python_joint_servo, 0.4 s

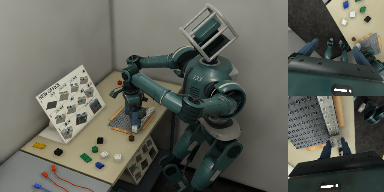R joints 75 40 -92 116 -105 85 31, 376 -124 48, 0 0 -100, -72 69 0, 31. L joints 111 29 -91 90 -72 99 -118, 467 111 297, 0 0 -100, 0 -100 0, 110. Torso joints 379. Base. Camera 780 1214 1103, -27 -81 -52, -95 32 1
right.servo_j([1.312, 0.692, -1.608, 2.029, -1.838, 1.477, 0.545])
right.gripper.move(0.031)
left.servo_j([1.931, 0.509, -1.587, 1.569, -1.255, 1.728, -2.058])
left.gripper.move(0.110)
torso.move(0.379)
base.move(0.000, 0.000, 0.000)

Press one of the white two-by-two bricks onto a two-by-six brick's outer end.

right.servo_j([1.295, 0.690, -1.620, 2.016, -1.859, 1.461, 0.538])
right.gripper.move(0.000)
left.servo_j([1.930, 0.506, -1.588, 1.563, -1.255, 1.729, -2.061])
